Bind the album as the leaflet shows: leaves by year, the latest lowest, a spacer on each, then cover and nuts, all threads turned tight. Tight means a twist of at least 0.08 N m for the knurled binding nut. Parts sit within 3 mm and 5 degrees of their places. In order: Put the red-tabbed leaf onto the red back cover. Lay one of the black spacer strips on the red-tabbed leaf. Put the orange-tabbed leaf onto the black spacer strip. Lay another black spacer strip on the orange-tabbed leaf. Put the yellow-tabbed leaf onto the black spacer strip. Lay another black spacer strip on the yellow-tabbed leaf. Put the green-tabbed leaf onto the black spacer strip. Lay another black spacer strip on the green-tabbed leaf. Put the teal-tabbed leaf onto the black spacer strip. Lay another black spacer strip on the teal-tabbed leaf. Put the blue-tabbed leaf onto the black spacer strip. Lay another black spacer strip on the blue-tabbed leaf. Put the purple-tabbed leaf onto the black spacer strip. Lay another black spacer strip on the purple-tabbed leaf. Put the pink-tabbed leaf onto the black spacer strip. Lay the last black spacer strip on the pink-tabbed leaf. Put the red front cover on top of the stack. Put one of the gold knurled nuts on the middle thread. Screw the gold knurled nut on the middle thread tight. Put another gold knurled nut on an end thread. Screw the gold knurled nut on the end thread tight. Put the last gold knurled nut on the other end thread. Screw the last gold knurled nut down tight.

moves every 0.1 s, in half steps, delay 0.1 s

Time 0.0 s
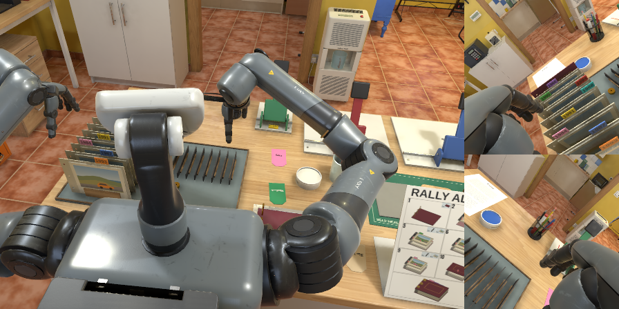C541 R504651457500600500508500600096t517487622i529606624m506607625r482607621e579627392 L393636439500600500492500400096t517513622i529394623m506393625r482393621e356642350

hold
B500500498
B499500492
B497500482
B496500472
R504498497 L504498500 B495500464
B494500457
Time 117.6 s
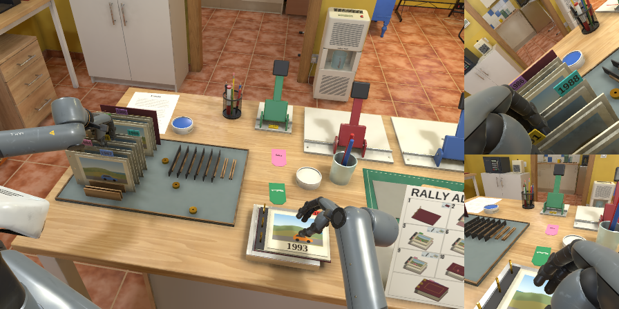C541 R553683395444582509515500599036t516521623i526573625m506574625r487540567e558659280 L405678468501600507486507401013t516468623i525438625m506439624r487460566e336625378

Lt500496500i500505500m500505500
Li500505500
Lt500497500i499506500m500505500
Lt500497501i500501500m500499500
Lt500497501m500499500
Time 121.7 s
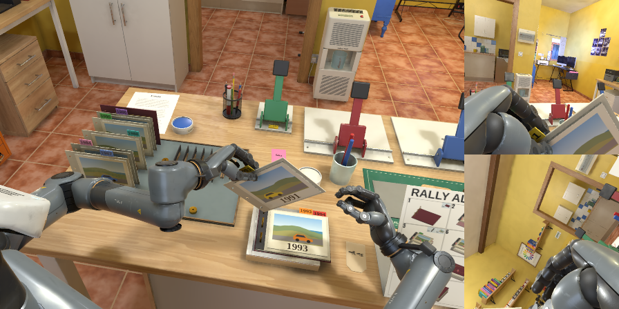C541 R571653391405473517522484596013t517532623i525562625m506561625r487540567e550674294 L516644401578562507489525404000t516459623i524444625m506444624r487458557e404665400

hold
L500500500
Lt505472486i498519491m500514493r500499499
R498500499
R488498501502502501500
R477496502501502503500
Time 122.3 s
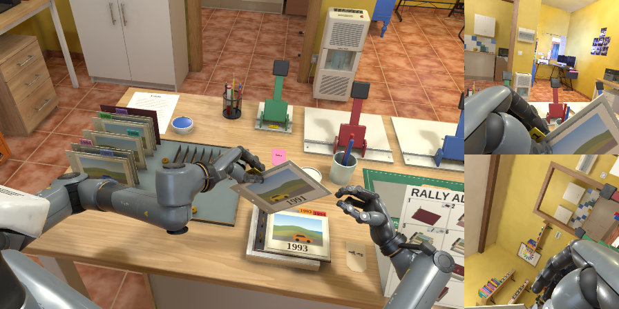C541 R571653391405473517522484596013t517532623i525562625m506561625r487540567e550674294 L520644400578562506489524404000t516459623i524444625m506444624r486457556e406665400

R462494503501502503500e482532482
R455492504501502503500e474540485
R461490502e480532487
R471492503e490516488
R486496502
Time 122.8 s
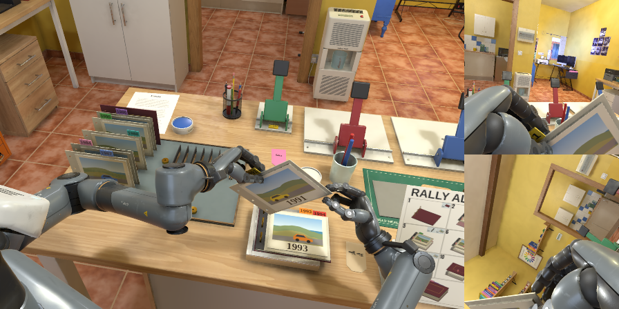C541 R562652392406471519524483596013t517532623i525562625m506561625r487540567e545681290 L519644400578562506489524404000t516459623i524444625m506444624r486457556e406665400

hold
hold
Rt500502500i500498500m500497500
Rt500505500i500495500m500495500
Rm500495500
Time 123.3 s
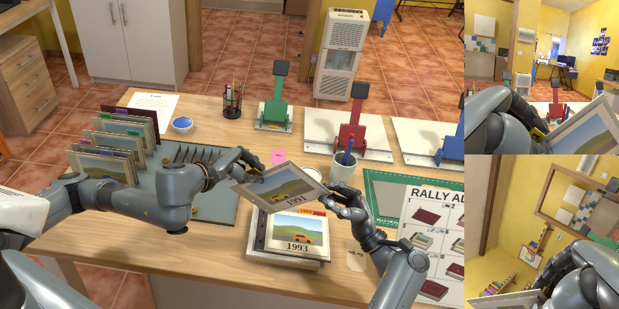C541 R560651392406471519524483596011t517533623i525561625m506560625r487540567e545682289 L519644400578562506489524404000t516459623i524444625m506444624r486457556e406665400

Rt500504500i500495500m500495500
Rt500504500i500495500m500495500
Rt500499500i500495500m500499500
Rt501506498i500497499m500497498
Rt502519492i499493496m500492495r500500497
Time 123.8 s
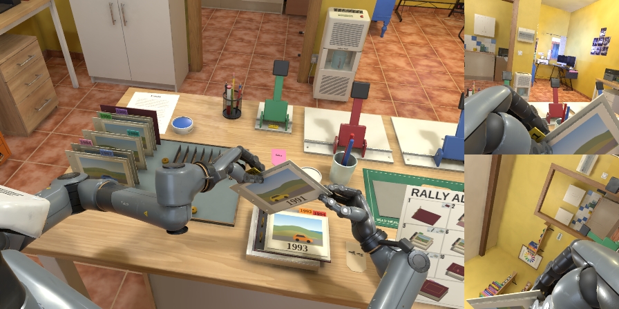C541 R560651392406471519524483596003t517535624i524554625m506555625r487540567e545682289 L519644400578562506489524404000t516459623i524444625m506444624r486457556e406665400

Rt504530486i499488493m500487492
Rt504531485i499485493m500485492r500500497
Rr500500497 Lt504478491i499515494m500510495
Rr500500497 Lt501492497i500505498m500504498
Rr500500497 Lt500501500i500499500m500499500
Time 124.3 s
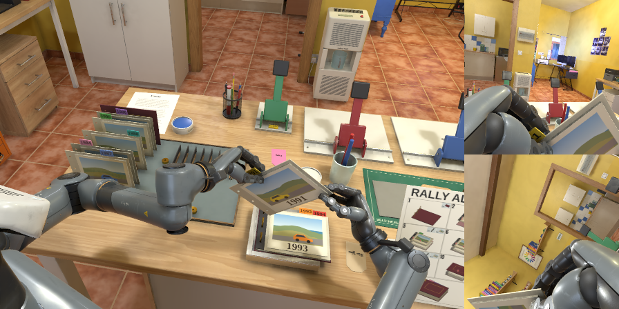C541 R560651392406471519524483595000t516539623i524554624m506554624r487541562e545682289 L520644400578562506489524404000t517460623i524444625m506444624r486457556e406665400

Rr500500497 Lt500501500i500499500
Lt500501500i500498500m500498500
Rr500501497 Lt500501500i500498500m500498500
Lt500503500i500496500m500496500
Lm500498500
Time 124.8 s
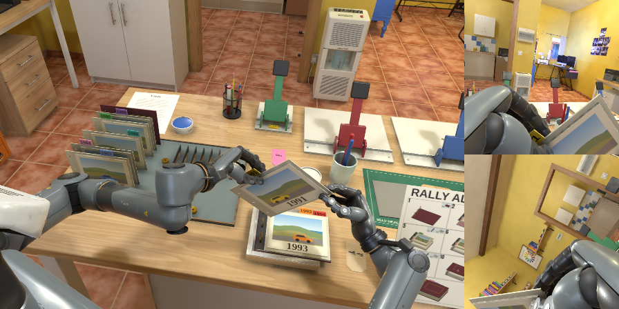C541 R560651392406471519524483595000t516539623i524554624m506554624r487541558e545682289 L519644400578562506489524404006t516463623i525441625m506441624r486457556e406665400

Rt505529486m500486492r500501499
hold
L498498499
L487490500502502501500
L477482502503504504500
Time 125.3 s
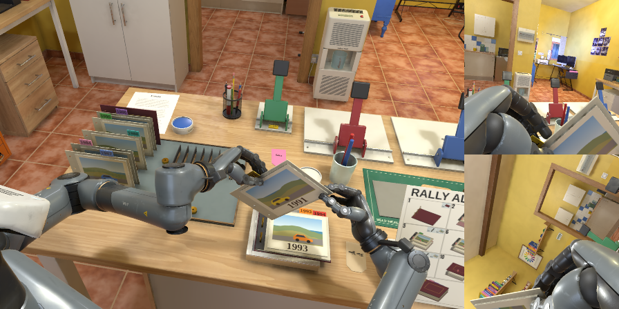C541 R560651392406471519524483596000t517539623i524555624m506554624r486542557e545682289 L519644400578562506489524404010t516465623i525438625m506440624r486457556e406665400

L473480504506512510500t500501500r500501503
L476482508510522516500t500502500r500502506
R505506496496502503500 L487488511512528520500m500499501r500502506e465466516
R510514489489504503500 L498494513514528521500r500501504
R515522480481506506500 L505500512514528521500
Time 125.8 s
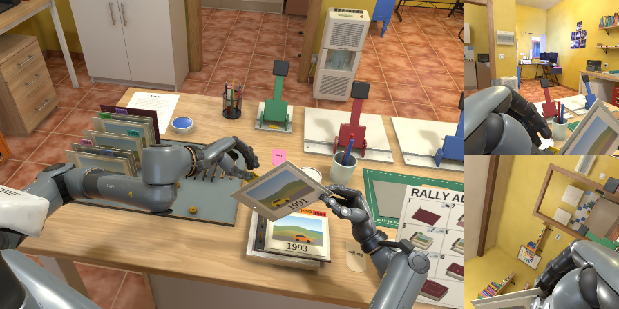C541 R561652392407470520525485596000t517539623i524555624m506553624r486542557e545682289 L514640401570571499469529410012t516467623i525438625m506439625r487459562e399660403

R515526472474506507500 L508504511514528521500r500500502
R513530466469506509500 L508504511514530521500r500500503
R511528465466508509500 L507504513515530519500t501501500
R510526467466508509500 L507506513515528519500
R509522469466508509500 L508506511513528518500r500500501
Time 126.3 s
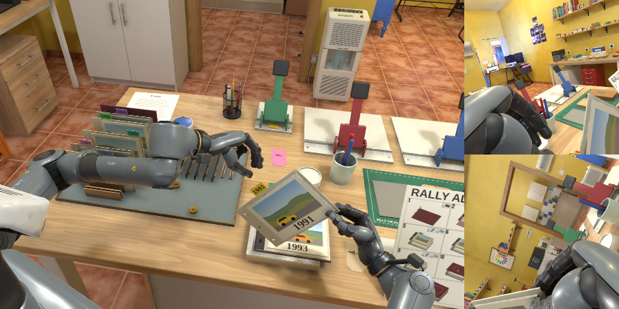C541 R565659384411471535532513594000t517539623i524555624m506553624r486542557e547681274 L515641404555583492440532427013t517468623i525438625m506439625r487459566e396652405

R510520471466510509500 L508506511514530516500
R508518475466512509500 L505506512517530515500
R505514478467514508500 L503506511517530515500
R504510479467514508500e513440444 L503506511517530515500
R503508481468514506500 L503504511516532513500
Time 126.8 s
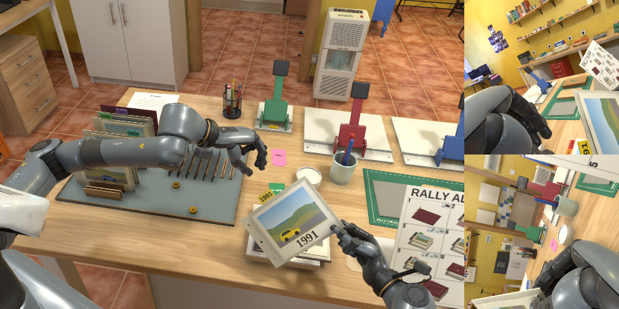C541 R567665378418478553540544580000t517539623i524555624m506554624r486542557e549672256 L517643407539592492418531452014t517468623i525438625m506439625r487459566e396645406

R504506484468514506500 L503504511517532511500
R503504486468516506500 L502506510517530511500
R502502487468516506500 L502508510519532512500
R501500489468518506500 L503510511519532512500
R500498491470518507500 L505512512519532512500
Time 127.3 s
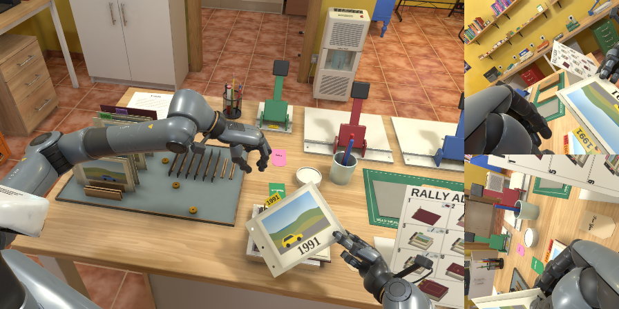C541 R569666374428492569547568556000t517539623i524555624m506554624r486542556e552652245 L517645410527596498405527484014t517468623i525438625m506439625r487459566e398640407

R500500496470518507500 L507516513517530511500
R501504498470520510500 L508520515519530512500
R501508503471520512500 L510524516519530512500
R501510507475522514500 L513526518519530512500
R503512513478524516500 L515528519521530511500
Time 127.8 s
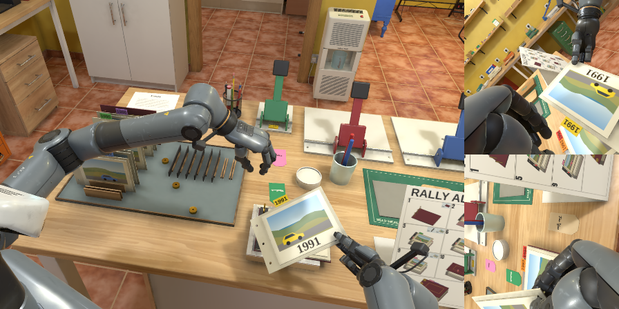C541 R570668374442507581547584527000t517539623i524555624m506554624r486542556e552626245 L519650414518598508403517515014t517468623i525438625m506439625r487459566e405637406

R504516518482524518500 L514530521521530511500
R504520527489526521500i499484492m500487493 L516532522521530511500
R503528533494528524500 L519534521521530511500
R503534538496528525500 L519536521521528511500
R501538537497526523500 L516536522520526510500
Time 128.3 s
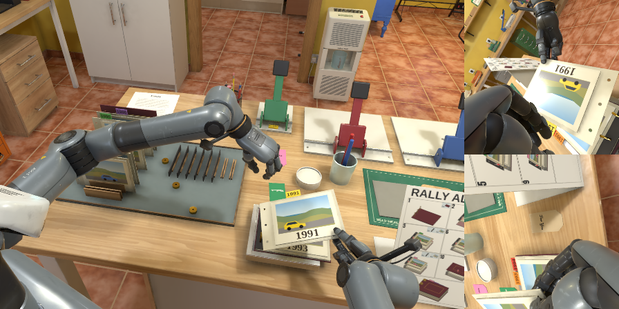C541 R571674381461508592534594506000t517539623i524554624m506554624r486542556e554627250 L524659420513596523410501544014t517468623i525438625m506439625r487459566e414636404

R500540527498520517500 L511528517514520507500
R501538516498514513500 L506518510509512505500
R501526507 L503506504
R499514502501502503500 L500500500502502501500
R500506500 L500498500
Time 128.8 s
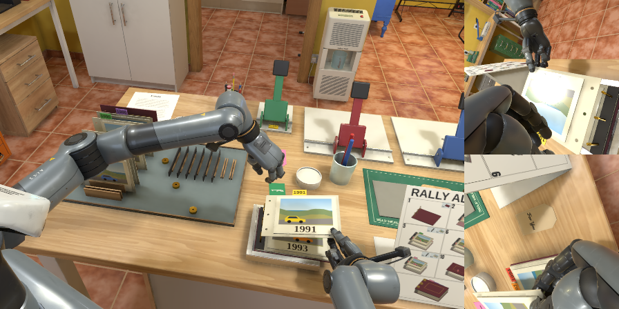C541 R572683387473506596523597501000t517539623i524554624m506554624r486542556e557638254 L526665424512595530417493555014t517468623i525438625m506439625r487459566e420636403

hold
hold
hold
R496502500
R493504501502500501500
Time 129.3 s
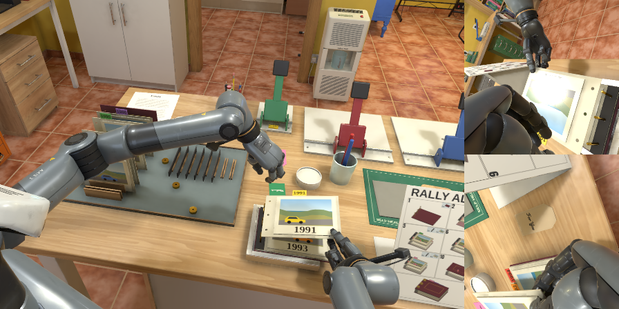C541 R572683387473505596522597501000t517539623i524554624m506554624r486542556e557639254 L526665424512594531417492555014t517468623i525438625m506439625r487459566e420636402

R490506502
R489508503501498503500
R492510503
R495508502502500501500
R497510501502500501500
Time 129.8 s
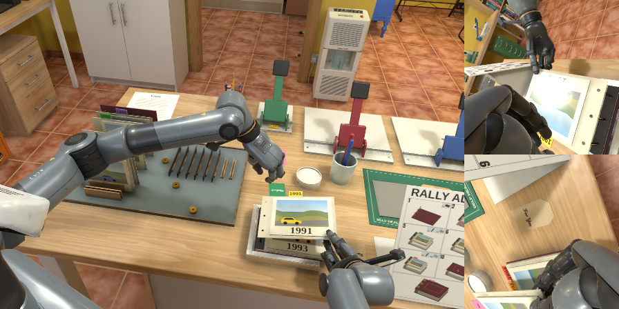C541 R570686388472504596521598502000t517539623i524554624m506554624r486542556e557640255 L526665424512594531417492555014t517468623i525438625m506439625r487459566e420636402

R498512499
R500514500
R500514500
R500514500
R500514500
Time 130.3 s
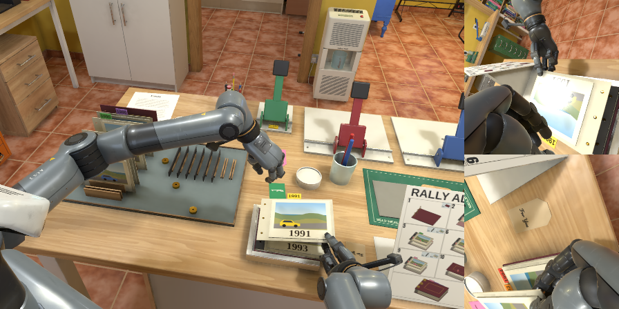C541 R570689388472503596521598503000t517539623i524554624m506554624r486542556e557643255 L526665424512594531417492555014t517468623i525438625m506439625r487459566e420636402

hold
hold
hold
R498502499499500493500 L492506507499496497500
R496506500498500486500 L482514518499492497500
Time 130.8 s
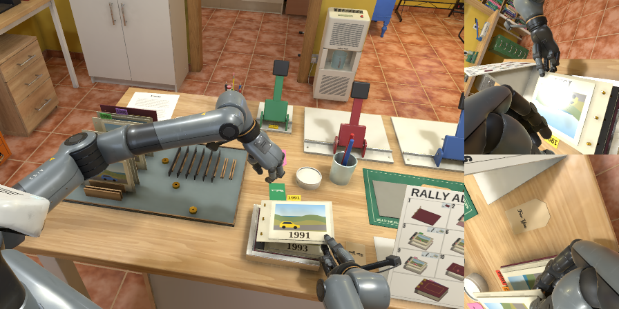C541 R570691388472504596521598503000t517539623i524554624m506554624r486542556e557644255 L526665424512594531417492555014t517468623i525438625m506439625r487459566e420636402

R493506501499500484500 L464528535498486495500
R493504501498500486500t503523490i499488495m500491495 L451540547496480491500
R496500500t501508498i500496499m500497499 L445546555496478491500e435526514
R497494501t500499500i500501500m500501500 L446548558496480491500
R498494499t500499500i500501500m500501500 L445550555498480490500
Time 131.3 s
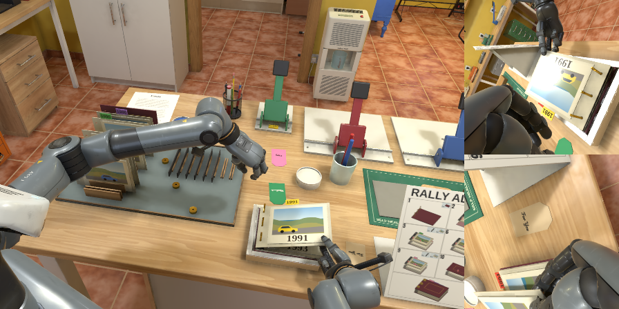C541 R568692388472508596532595501001t517537623i524555624m506554624r486542556e557645255 L515674435512594530409499541014t517468623i525438625m506439625r487459566e408642406

R498496499500500500500t500499500i500502500m500502500 L443552554500480491500
R500502500492502503500t500499500i500502500m500502500 L439548557499482493500
R500508500486504506500t500497499i500504499m500504499 L439544557498484495500
R501514498479506510500 L439544554498484495500
R504518497474506511500i500502500m500501500 L438546551498484495500
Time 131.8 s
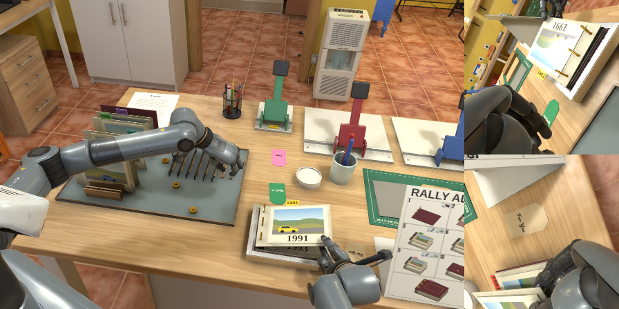C541 R568693388474514595529595493008t517535623i525559624m506558624r486542556e557644256 L499687450513594531403506524014t517468623i525438625m506439625r487459566e392649406

R503520495474506511500 L443548549500484496500
R499522488475506510500i500499500 L451550547499486497500
R498520481484504505500i500499500 L469542534
R498514474492502503500e499478488 L486530518500496500500
R496510473e497476485 L497514505e500500500
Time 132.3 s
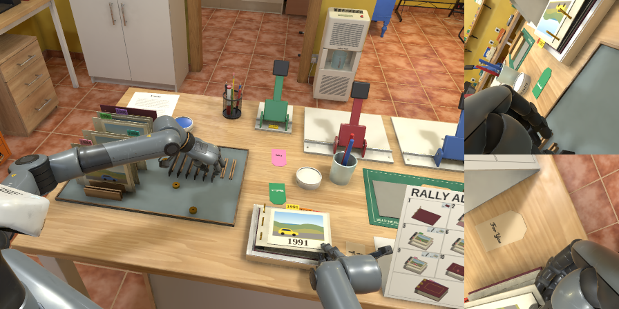C541 R569699385477531592520594474010t517533622i525560624m506559624r486542556e559645260 L486699462513594532401509513014t517468623i525438625m506439625r487459566e384655404

R496502478 L499504502e499492502
R496490478 Le500498500
R497476476t500500501m500502500r500499502
R498450479502494496500t500499501i500501500r500499505
R498432483503488495500m500502500r500500506
